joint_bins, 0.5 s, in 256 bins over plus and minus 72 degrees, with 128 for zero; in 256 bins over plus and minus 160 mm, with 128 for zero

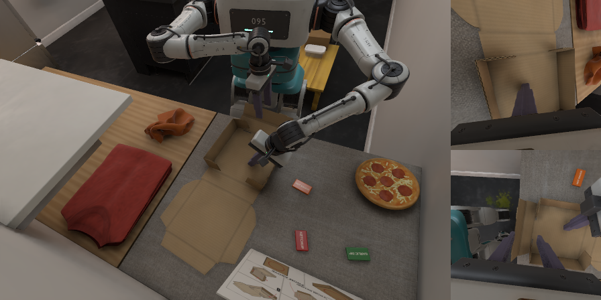R joints 96 6 -86 106 95 -89 23, 323 63 127, 1 7 -100, 98 -21 -1, 60. L joints 82 34 -95 84 109 -64 31, 492 63 18, -10 -46 -88, -19 -86 47, 0. Torso joints 333. Base. Camera 948 206 770, -52 -28 -81, -32 94 -11

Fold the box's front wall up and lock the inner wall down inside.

130 113 128 139 128 130 154 120 148 115 123 127 123 115 147 113 129 128 128 128
